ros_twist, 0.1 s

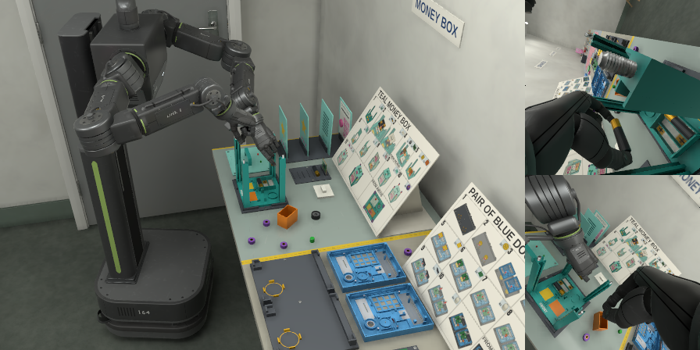R 429 -330 258, 0 0 -100, 88 48 0, 0, tips 11 33 104, 16 41 105, 5 37 60, -8 34 53, -18 33 48. L 503 -208 113, 45 7 -89, -28 96 -6, 31, tips 12 -8 104, 13 -65 105, 5 -38 53, -9 -36 47, -18 -35 43. Base. Camera 578 -1679 1092, -6 82 -58, 100 6 -2

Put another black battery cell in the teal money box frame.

right_twist: {linear: {x: 0.000, y: 0.000, z: 0.000}, angular: {x: 0.00, y: 0.00, z: 0.00}}
right_gripper: {position: 0.001}
right_thumb: {thumb_x: 0.000, thumb_y: 0.000, thumb_z: 0.000}
right_index: {index_x: 0.000, index_y: 0.000, index_z: 0.000}
right_middle: {middle_x: 0.000, middle_y: 0.000, middle_z: 0.000}
right_ring: {ring_x: 0.000, ring_y: 0.000, ring_z: 0.000}
right_little: {little_x: 0.000, little_y: 0.000, little_z: 0.000}
left_twist: {linear: {x: 0.001, y: 0.001, z: -0.141}, angular: {x: 0.00, y: 0.00, z: 0.00}}
left_gripper: {position: 0.016}
left_thumb: {thumb_x: 0.000, thumb_y: 0.000, thumb_z: 0.000}
left_index: {index_x: 0.000, index_y: 0.000, index_z: 0.000}
left_middle: {middle_x: 0.000, middle_y: 0.000, middle_z: 0.000}
left_ring: {ring_x: 0.000, ring_y: 0.000, ring_z: 0.000}
left_little: {little_x: 0.000, little_y: 0.000, little_z: 0.000}
cmd_vel: {linear: {x: 0.000, y: 0.000}, angular: {z: 0.00}}
